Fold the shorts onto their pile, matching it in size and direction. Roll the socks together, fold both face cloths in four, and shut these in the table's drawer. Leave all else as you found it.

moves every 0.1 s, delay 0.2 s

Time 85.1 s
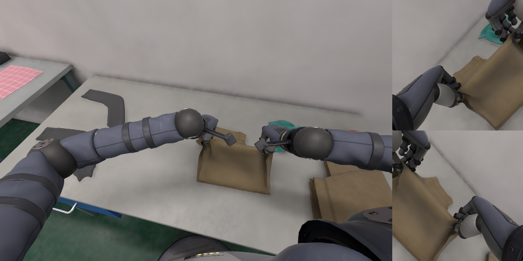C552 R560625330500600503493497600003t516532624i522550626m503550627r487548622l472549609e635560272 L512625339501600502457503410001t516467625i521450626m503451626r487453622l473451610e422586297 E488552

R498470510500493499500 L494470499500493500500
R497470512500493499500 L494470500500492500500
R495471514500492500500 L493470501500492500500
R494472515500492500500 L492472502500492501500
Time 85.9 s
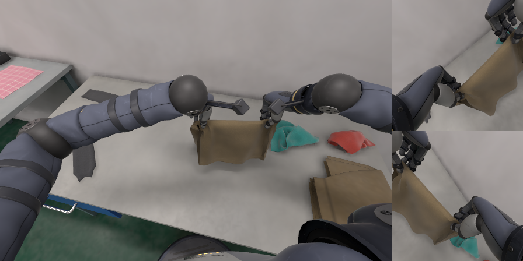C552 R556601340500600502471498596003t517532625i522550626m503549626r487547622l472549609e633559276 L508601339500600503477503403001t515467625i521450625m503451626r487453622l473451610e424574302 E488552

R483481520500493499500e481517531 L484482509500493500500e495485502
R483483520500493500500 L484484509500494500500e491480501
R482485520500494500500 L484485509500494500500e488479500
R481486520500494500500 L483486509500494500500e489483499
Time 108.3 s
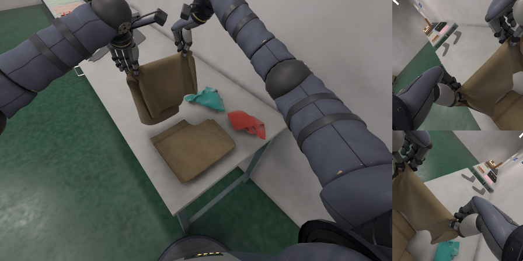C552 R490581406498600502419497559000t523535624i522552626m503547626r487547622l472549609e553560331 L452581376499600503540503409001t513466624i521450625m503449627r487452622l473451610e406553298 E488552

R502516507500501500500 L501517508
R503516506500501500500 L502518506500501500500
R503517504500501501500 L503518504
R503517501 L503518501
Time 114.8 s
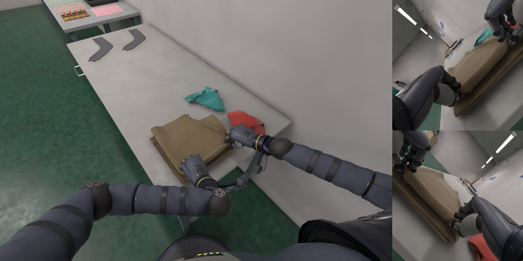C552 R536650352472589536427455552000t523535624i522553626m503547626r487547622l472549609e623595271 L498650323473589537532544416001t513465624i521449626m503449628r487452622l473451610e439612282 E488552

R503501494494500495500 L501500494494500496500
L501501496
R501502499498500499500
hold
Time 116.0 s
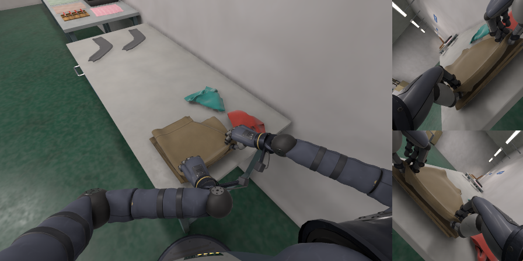C552 R537649348478593528425465556009t519535623i520560626m503559626r486561622l470563610e624592271 L500649319479593529534535413009t515464623i522441626m504438627r487440622l470435611e438616277 E488552

R504486495498500499500t500499500i500501500m500503500 L504486495498500499500t500501500i500500499e510513480
R504482494497500498500t501502500i500498501 L504482495498500498500m500501500r500498500e513514478
R504478494497500497500i500498500m500499500 L504478494497500497500e517514476
R505472497496500497500 L502473494496500497500e522514473
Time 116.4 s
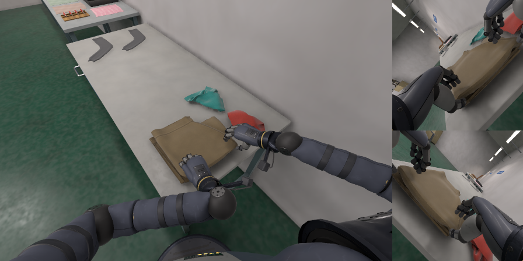C552 R539644346479594527424467556039t514520625i521574625m504573626r487572621l472574609e627588270 L501644317479594527534533412039t515480624i521426625m504427625r487428622l472426609e441622269 E488552

R506468499495500496500 L500469494496500497500e527512471
R508466501494500496500 L498475495497500497500e523508477
R508468502495500496500 L498488497e511503489
R505481501497499498500 L499497499500500500500
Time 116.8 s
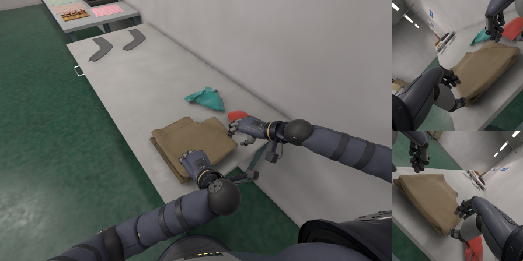C552 R542632344484596521423474558036t515521625i521572625m504572625r487573621l472574609e630579272 L502632314484596521535526410036t515479624i521427625m504428625r487427621l472425609e451628257 E488552

hold
hold
R500500500
Rt500496500i500504500m500504500r500504500l500505500 L499501501t500504500i500495500m500495500r500495500l501495500
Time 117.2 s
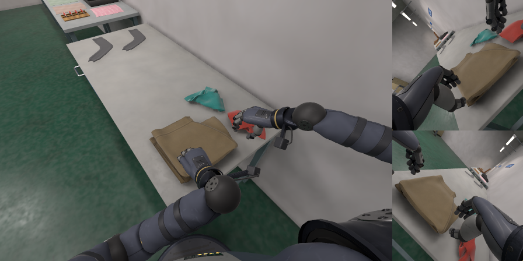C552 R544623344487598516422480559036t515521625i521572625m504572625r487573621l472574609e632573274 L502629313485597520536524410036t515479624i521427625m504428625r487427621l472425609e454629254 E488552

R498498502t500488500i500512500m500512500r500512500l501510500 L494500508t500512500i500488500m500488500r500488500l501488500e493498508
R497496505 L488499516t500511500e484494518
R497494508 L480499525r500493500l500494500e476490525
R497492510l500503500 L475497531499501500500e474490522
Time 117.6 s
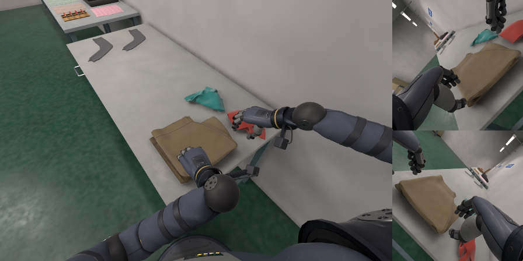C552 R544623345486598516422480559045t515517625i521577625m504577626r487578621l472580609e631573274 L501629315485597520536524410046t515483625i521422625m504422625r487422622l473420609e452629256 E488552

R499490508498502498500l499503500 L473495530497504499500e475492515
R502490505497503497500 L472493526496508498500
R504490505496503497500l500501500 L467490519494511497500
R505489505495503496500 L462488513493513496500
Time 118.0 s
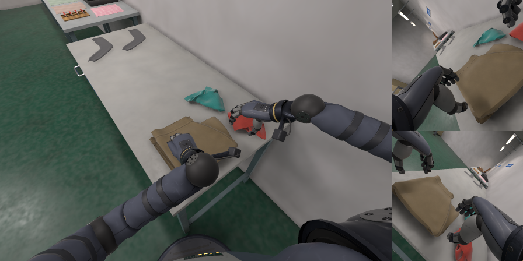C552 R543620348488598515422481560060t515509625i521584625m504584625r487585621l473586609e630576277 L491628326486597518533522408060t515490625i521416625m504416625r487415622l473413609e442625264 E488552

R505490505494503496500 L459486507493514496500
R505491505494503496500 L458485503493514497500e461491497
R505491504495503496500 L458485500493513497500e462489496
R504491503495503496500 L459486498494513497500
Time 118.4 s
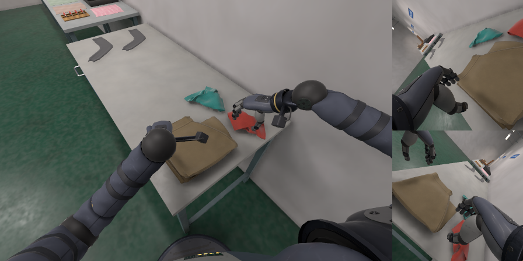C552 R545615350494599508424490565060t515509625i521584625m504584625r487585621l472587609e628577280 L475623333494599510516511402060t515491625i521416625m504416625r487415622l473413609e427622265 E488552

R502492502496503497500 L460487496495514498500
R500492501498502498500 L461488495496515498500
R498493500499502499500 L461489494498516499500
R497494500500503500500 L461489492500516500500
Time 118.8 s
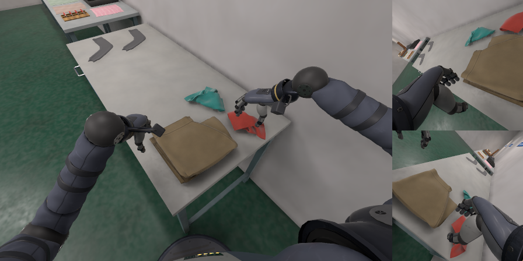C552 R547612352499600500427499568060t515509625i521584625m504584625r487585621l472587609e626578284 L457617332499600501495501400060t515491625i521416625m504416625r487415622l473414609e411618262 E488552

R496494499501503500500 L461488490500516500500
R495494499500503500500 L461489488500516500500
R493495499500503500500 L460490486500516500500
R492496498500502500500 L462490486499516500500
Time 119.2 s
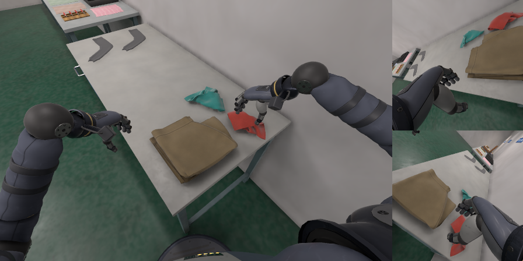C552 R546609351500600500430500571060t515509625i521584625m504584625r487585621l472587609e625578286 L439611328500600500470500405060t515491625i521416625m504416625r487415622l473414609e396612254 E488552

R493496498500502500500 L470492488499513499500
R495498498 L480495491500508499500
L491498495500504500500
hold
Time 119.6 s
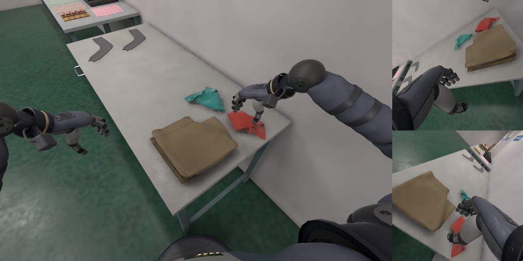C552 R543607351500600500433500574060t515509625i521584625m504584625r487585621l472587609e623580288 L424607323500600500449500414060t515491625i521416625m504416625r487415622l473414609e385605244 E488552

hold
L500500500
hold
B500500503
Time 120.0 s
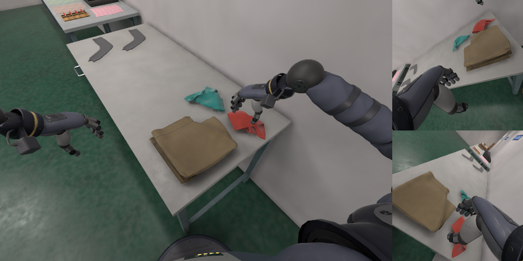C552 R543607351500600500433500574060t515509625i521584625m504584625r487585621l472587609e622580289 L421607321500600500446500416060t515491625i521416625m504416625r487415622l473414609e384604242 E488552

B500500510
B500500518
B500500525
R498499500 B500500531
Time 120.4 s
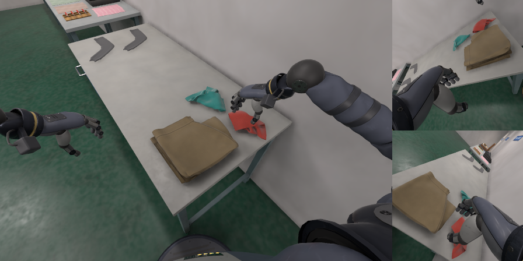C552 R543607351500600500433500574060t515509625i521584625m504584625r487585621l472587609e622580289 L421607321500600500446500416060t515491625i521416625m504416625r487415622l473414609e384604242 E488552

L499500499 B500500537
B500500543
R500500500 B500500549
B500500555
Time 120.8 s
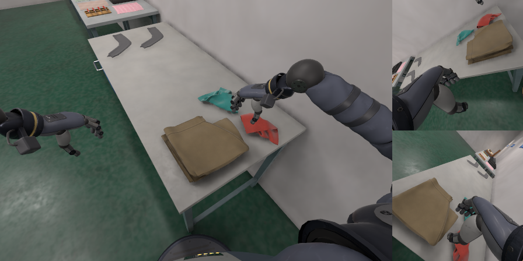C552 R542607351500600500433500574060t515509625i521584625m504584625r487585621l472587609e621580291 L421607321500600500446500416060t515491625i521416625m504416625r487415622l473413609e383604240 E488552

R499500500 L499500500 B500500560
B500500565
L499500499500499500500 B500500569
B500500572
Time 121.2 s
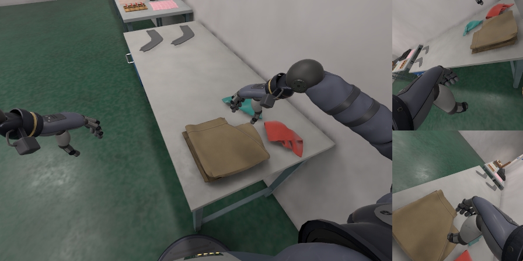C552 R542607351500600500433500574060t515509625i521584625m504584625r487585621l472587609e622580289 L421607321500600500446500416060t515491625i521416625m504416625r487415622l473414609e384604242 E488552

B500500575
B500500578
B500500580
B500500581
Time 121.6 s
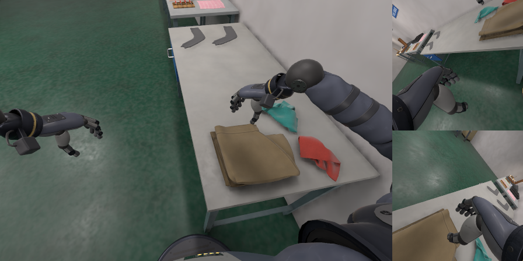C552 R542607351500600500433500574060t515509625i521584625m504584625r487585621l472587609e622580289 L421607321500600500447500415060t515491625i521416625m504416625r487415622l473413609e384604242 E488552

B501500582
B501500583
B500500583
B500500581
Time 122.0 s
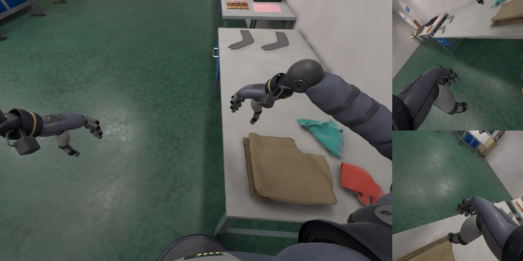C552 R542607351500600500433500574060t515509625i521584625m504584625r487585621l472587609e620580293 L421607321500600500447500415060t515491625i521416625m504416625r487415622l473414609e383604238 E488552

B500500579
B500500577
R500500500 B500500574
B500500571
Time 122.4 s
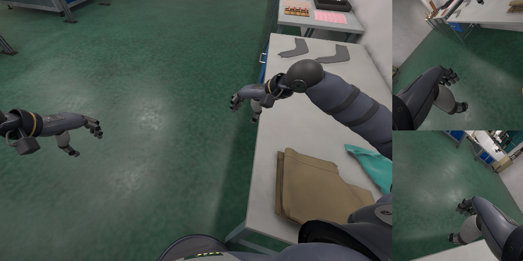C552 R542607351500600500433500574060t515509625i521584625m504584625r487585621l472587609e622580289 L421607321500600500447500415060t515491625i521416625m504416625r487415622l473414609e384604242 E488552

B500500567
B500500562
B500500557
B500500552
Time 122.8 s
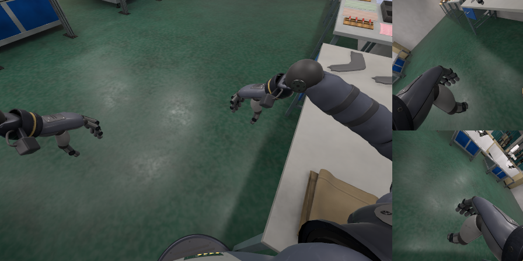C552 R542607351500600500433500574060t515509625i521584625m504584625r487585621l472587609e622580289 L421607321500600500447500415060t515491625i521416625m504416625r487415622l473414609e384604242 E488552

B500500547
B500500541
R501500500 L501499501 B500500534
B500500527
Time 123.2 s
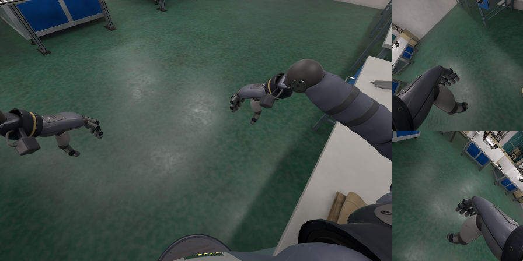C552 R542607351500600500433500574060t515509625i521584625m504584625r487585621l472587609e621580291 L421607321500600500447500415060t515491625i521416625m504416625r487415622l473414609e383604240 E488552

L501500500 B500500521
R501500499 B500500514
R502500499 L501500500500501500500 B500500507
B501500501
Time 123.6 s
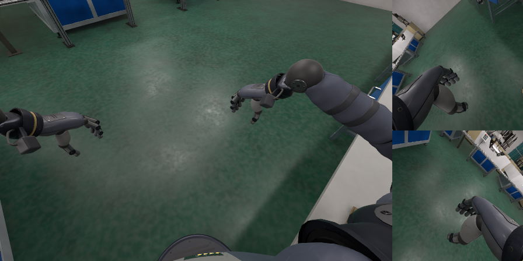C552 R542607351500600500433500574060t515509625i521584625m504584625r487585621l472587609e622580290 L421607321500600500447500415060t515491625i521416625m504416625r487415622l473414609e384604241 E488552

R500500500 B503500496
B505500493
B507500490
B508500488
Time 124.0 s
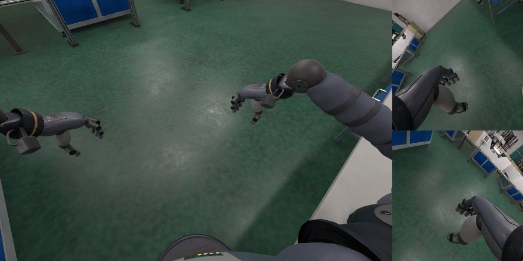C552 R543607351500600500433500574060t515509625i521584625m504584625r487585621l472587609e623580289 L421607321500600500446500416060t515491625i521416625m504416625r487415622l473414609e384604243 E488552

B509500487
B509500488
B508500489
B507500491
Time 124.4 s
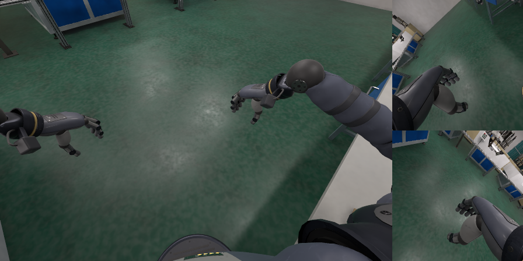C552 R543607351500600500433500574060t515509625i521584625m504584625r487585621l472587609e622580289 L421607321500600500446500416060t515491625i521416625m504416625r487415622l473414609e384604242 E488552

B505500493
hold
hold
hold
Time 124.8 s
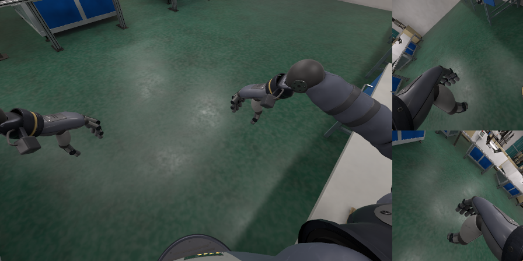C552 R543607351500600500433500574060t515509625i521584625m504584625r487585621l472587609e622580289 L421607321500600500446500416060t515491625i521416625m504416625r487415622l473413609e384604242 E488552

hold
hold
hold
hold
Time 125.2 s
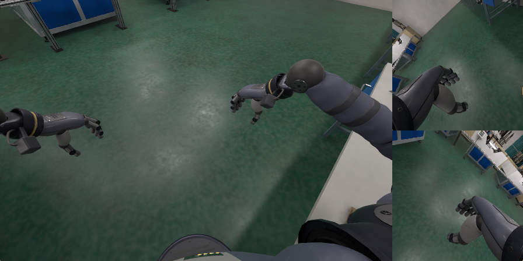C552 R543607351500600500433500574060t515509625i521584625m504584625r487585621l472587609e622580289 L421607321500600500446500416060t515491625i521416625m504416625r487415622l473414609e384604243 E488552

hold
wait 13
B500500501
B500500504
hold
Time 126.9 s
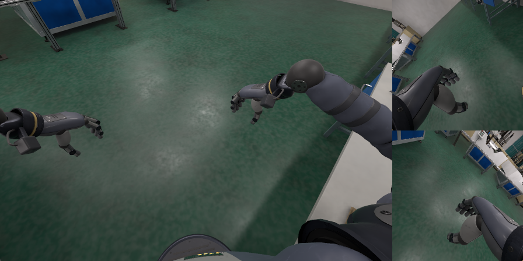C552 R543607351500600500433500574060t515509625i521584625m504584625r487585621l472587609e622580289 L421607321500600500446500416060t515491625i521416625m504416625r487415622l473414609e384604242 E488552

hold
hold
hold
hold
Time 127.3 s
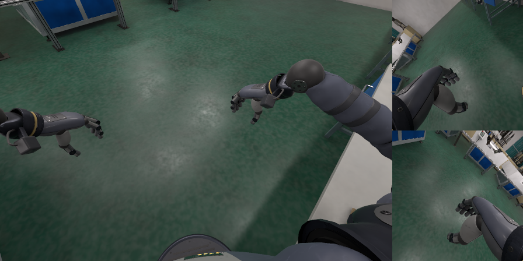C552 R543607351500600500433500574060t515509625i521584625m504584625r487585621l472587609e622580289 L421607321500600500446500416060t515491625i521416625m504416625r487415622l473414609e384604242 E488552

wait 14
B499500498
B495500488
B488500472
R502499498 L502499499 B481501457
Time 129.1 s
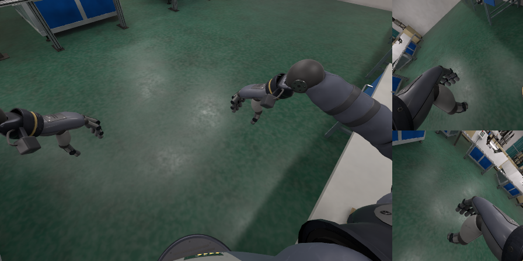C552 R543607351500600500433500574060t515509625i521584625m504584625r487585621l472587609e622580289 L421607321500600500446500416060t515491625i521416625m504416625r487415622l473414609e384604242 E488552

B476501445
R503499497 L503498498 B473502437
B471502432
B470502433
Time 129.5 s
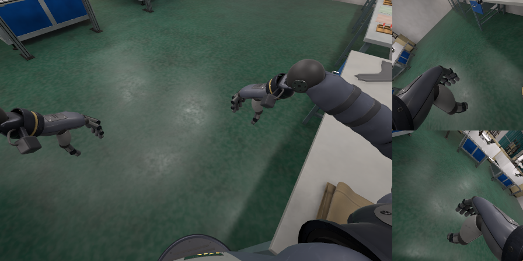C552 R543607351500600500433500574060t515509625i521584625m504584625r487585621l472587609e620580293 L421607321500600500446500416060t515491625i521416625m504416625r487415622l473414609e383604241 E488552

B471502437
B474501443
B479501454
B486501467
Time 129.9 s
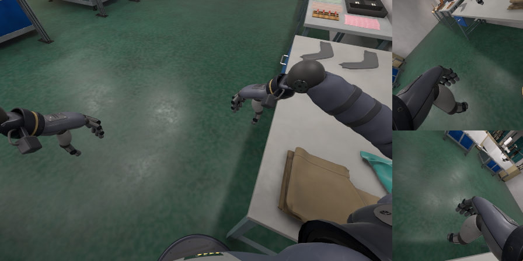C552 R543607350500600500433500574060t515509625i521584625m504584625r487585621l472587609e623580288 L421607321500600500446500416060t515491625i521416625m504416625r487415622l473414609e384604243 E488552

B493500482
R497501503 L497502502
L497501501
hold
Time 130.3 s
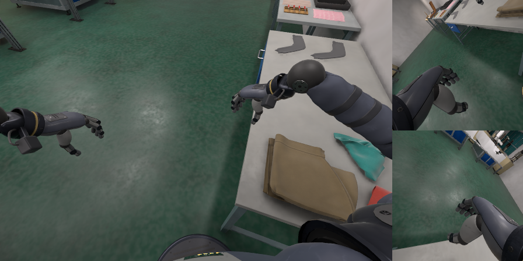C552 R543607351499600500433499574060t515509625i521584625m504584625r487585621l472587609e622580289 L421606322500600500446500416060t515491625i521416625m504416625r487415622l473413609e383604243 E488552

hold
hold
hold
hold
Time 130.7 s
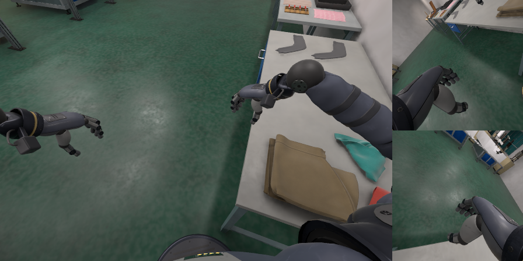C552 R543607351500600500433500574060t515509625i521584625m504584625r487585621l472587609e622580289 L421607321500600500446500416060t515491625i521416625m504416625r487415622l473414609e384604243 E488552

hold
B500500505
B500500514
B500500524
